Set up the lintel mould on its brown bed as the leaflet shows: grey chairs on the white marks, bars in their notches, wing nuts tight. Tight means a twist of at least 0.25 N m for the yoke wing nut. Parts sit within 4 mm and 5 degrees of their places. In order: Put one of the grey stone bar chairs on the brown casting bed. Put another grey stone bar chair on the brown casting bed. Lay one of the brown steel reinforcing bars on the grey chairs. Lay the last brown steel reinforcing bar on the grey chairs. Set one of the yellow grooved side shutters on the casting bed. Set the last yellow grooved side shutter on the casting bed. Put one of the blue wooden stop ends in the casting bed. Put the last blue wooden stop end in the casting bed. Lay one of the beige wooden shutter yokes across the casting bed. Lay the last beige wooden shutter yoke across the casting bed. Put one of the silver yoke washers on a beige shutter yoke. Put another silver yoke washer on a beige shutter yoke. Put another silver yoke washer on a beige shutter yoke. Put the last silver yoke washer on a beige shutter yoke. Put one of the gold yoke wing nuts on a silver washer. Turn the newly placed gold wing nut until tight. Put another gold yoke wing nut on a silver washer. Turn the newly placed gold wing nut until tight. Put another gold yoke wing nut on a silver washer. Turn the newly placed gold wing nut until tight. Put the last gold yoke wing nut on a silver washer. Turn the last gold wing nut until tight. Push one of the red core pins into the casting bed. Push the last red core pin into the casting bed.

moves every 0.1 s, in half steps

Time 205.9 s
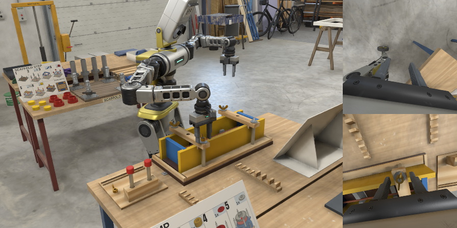C523 R528657552501600500418501443052e456603559 L589645746500600500581500442050e544596802

R501472456500498500500
R491486446500494500500
R475498454500492500500
R458502475500492500500
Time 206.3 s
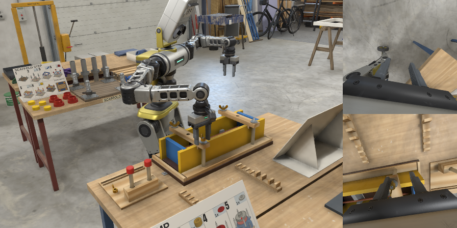C523 R526654542501600500420501440052e456603559 L589645746500600500581500442050e544596802

R448500505500492500500
R444502535500492500500
R461502553500492500500
R487502558500490500500
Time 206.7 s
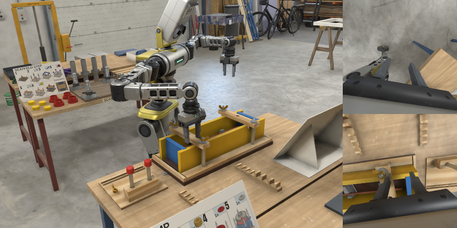C523 R517654547502600500424501435052e445600562 L589645746500600500581500442050e544596802

R519500548500490500500
R544500529500492500500
R558498501502490500500
R562498469502490500500e564510485
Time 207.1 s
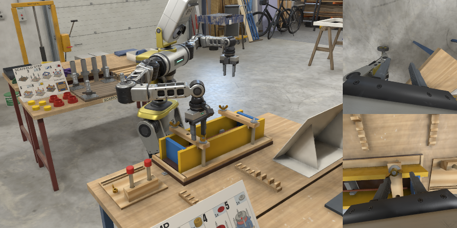C523 R525654552501600500429501429051e451602560 L589644746500600500581499442050e544596802

R549498447500492500500e554504489
R523500440498492498500
R489502448500492500500
R462500465500492500500
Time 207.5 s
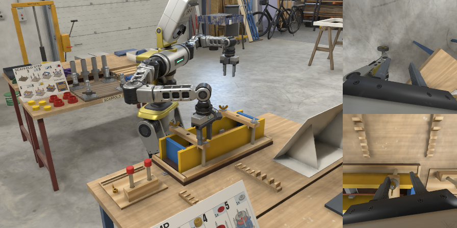C523 R528654542501600501434502425052e458603559 L589645746500600500581500442050e544596802

R446500491498492500500
R438502523498492500500
R451502545500492500500
R477502554500492500500
